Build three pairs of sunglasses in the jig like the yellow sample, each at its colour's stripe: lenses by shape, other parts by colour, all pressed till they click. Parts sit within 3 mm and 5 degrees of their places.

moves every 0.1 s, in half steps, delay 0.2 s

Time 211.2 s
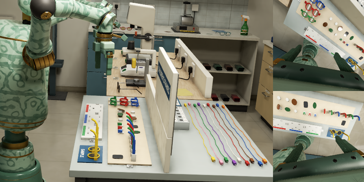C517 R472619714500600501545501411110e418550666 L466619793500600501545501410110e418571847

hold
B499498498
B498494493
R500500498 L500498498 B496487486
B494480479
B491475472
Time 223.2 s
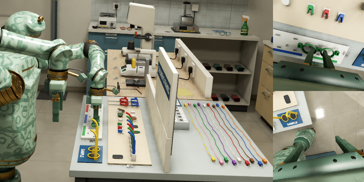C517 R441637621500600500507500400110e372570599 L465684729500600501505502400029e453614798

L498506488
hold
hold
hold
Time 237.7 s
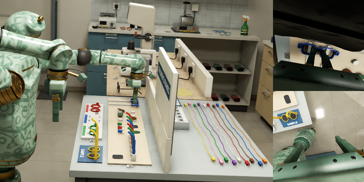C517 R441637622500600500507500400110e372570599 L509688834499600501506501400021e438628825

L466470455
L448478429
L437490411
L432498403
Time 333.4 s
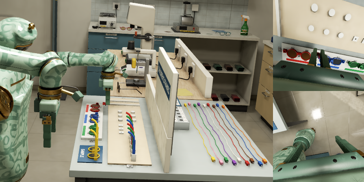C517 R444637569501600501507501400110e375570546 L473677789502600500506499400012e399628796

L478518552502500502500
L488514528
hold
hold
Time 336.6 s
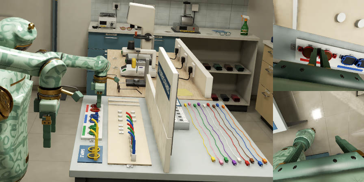C517 R444637568501600501507501400110e375570546 L463688802497600500506500400012e392629797

hold
hold
L498506500
L498496500
L498494500500500500500
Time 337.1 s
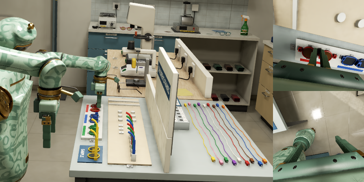C517 R444637568501600501507501400110e376570545 L463688802497600500506501400012e393629797

hold
hold
hold
hold
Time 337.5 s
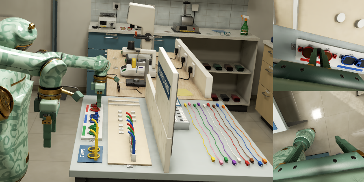C517 R444637568501600500506500400110e375570546 L463687802498600501506501400012e392628797

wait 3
L498502500
L498502500500500500510
L498502500500500500508
hold
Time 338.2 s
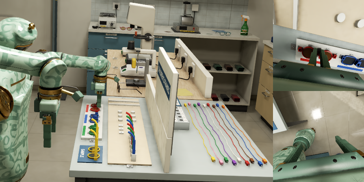C517 R444637569501600500507500400110e375570546 L463688802498600500506501400013e392628797

hold
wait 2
L500486498
L504470497500500500506
L516450487
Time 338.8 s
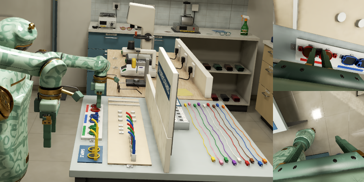C517 R444637569501600500507500400110e375570546 L463688802497600500506501400020e392628797

L532442473
L557456450
L573478434500500498500e574500484
L570494418
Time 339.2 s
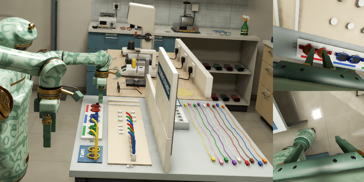C517 R444637569501600500507500400110e375570546 L468678798498600500506501400026e399628796

L554496406
L534500395
L517500392500500498500
L509500389
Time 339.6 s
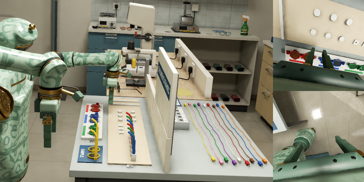C517 R444637569501600500507500400110e375570546 L481676781498600500506501400026e412628792

L507498390
L507498390
L505500388
L505500388498500498500
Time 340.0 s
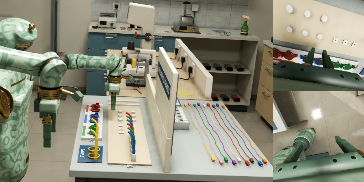C517 R444637569501600500507500400110e375570546 L483676758500600501506501400026e420628788

L506498388
L515500390
L524500393500500498500
L539500399
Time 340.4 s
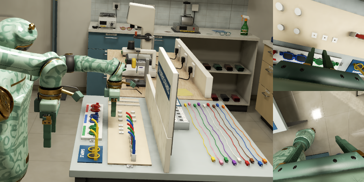C517 R444637569500600500507500400110e375570546 L485676737500600500506500400026e429628783

L550502409
L548510430498500498500
L535518452
L519514477
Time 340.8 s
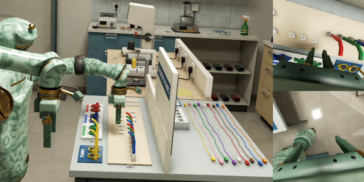C517 R444637568501600500507500400110e375570546 L494677714501600501506500400026e446627766

L505506493
hold
L498500502500500498500
hold
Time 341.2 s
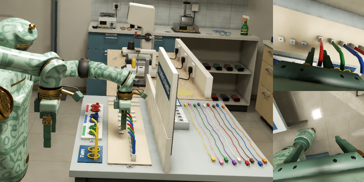C517 R444637569501600500507500400110e375570546 L497680710502600500506500400026e448629763

hold
L500498500
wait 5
L516498501
L533498503502500500500
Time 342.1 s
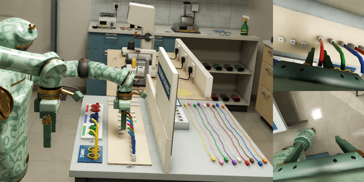C517 R444637568501600500507500400110e375570546 L497679710502600500506500400026e447629764

L539498502
L533498501
L522496501
L512498502
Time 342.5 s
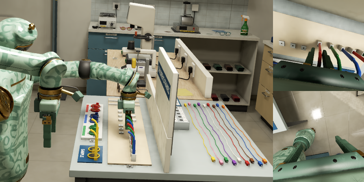C517 R444637568501600500507500400110e375570546 L503679710502600501506500400026e450629760

hold
hold
hold
L500498500500500498474
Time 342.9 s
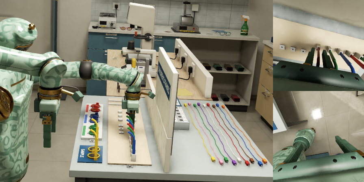C517 R444637568501600500507500400110e375570546 L506679710502600501506501400026e451629758

hold
hold
L498500500
hold
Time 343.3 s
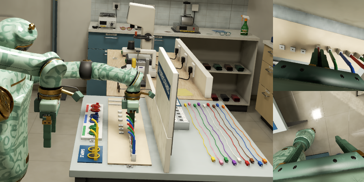C517 R444637568500600500507500400110e375570546 L506679710503600501506500400007e451629759

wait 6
L496482501
L496464501
L496450499
L495450505
L482464539500500502500e480486529
